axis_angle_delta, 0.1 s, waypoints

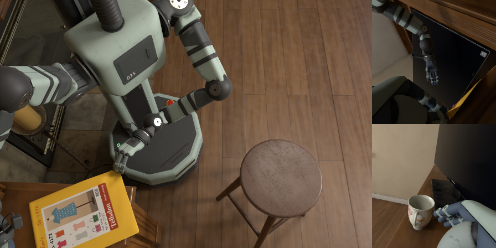R 449 -549 999, 57 30 -77, 51 -86 4, 81, tips 13 -11 103, 18 89 104, 3 90 105, -10 90 102. L 277 -259 804, 28 -85 -45, -14 43 -89, 0, tips 12 -33 106, 18 -42 105, 4 -42 107, -10 -38 102. Camera 716 -238 1768, -37 24 -90, 66 74 -8

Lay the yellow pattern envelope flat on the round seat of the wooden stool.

right position: 0.0 -0.1 0.0; rotation: -0.24 -0.27 -0.93 0.5; thumb: 0.0 0.0 0.0; ring: 0.0 -0.1 0.0
left position: 0.0 0.0 0.0; thumb: 0.2 -1.3 -0.4; index: -0.1 0.6 -0.3; middle: 0.0 0.5 -0.3; ring: 0.0 -0.1 0.0
